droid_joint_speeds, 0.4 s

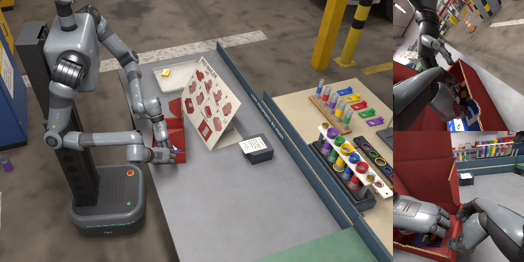R joints -26 13 12 122 55 -66 6, 397 -283 89, 1 64 -77, 99 -10 -8, 51, tips 20 14 124, 27 80 124, 6 82 125, -16 84 121. L joints 32 9 -76 89 20 -48 1, 400 -204 42, 21 0 -98, -14 99 -3, 35, tips 17 -18 123, 26 -70 126, 6 -70 124, -14 -67 121. Torso joints 766. Base. Camera 460 -1392 1353, 6 70 -71, 100 -8 0

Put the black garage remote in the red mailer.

[0.00, 0.00, 0.00, 0.00, 0.00, 0.00, 0.00, 0.43, 0.000, 0.000, 0.000, 0.000, 0.000, 0.000, 0.000, 0.000, 0.000, 0.000, 0.000, 0.000, -0.02, -0.03, -0.02, -0.10, -0.01, 0.08, -0.01, 0.77, -0.006, 0.041, 0.007, 0.002, -0.025, 0.006, 0.000, -0.008, 0.002, 0.000, 0.000, 0.000, 0.000, 0.000, 0.000, 0.000]
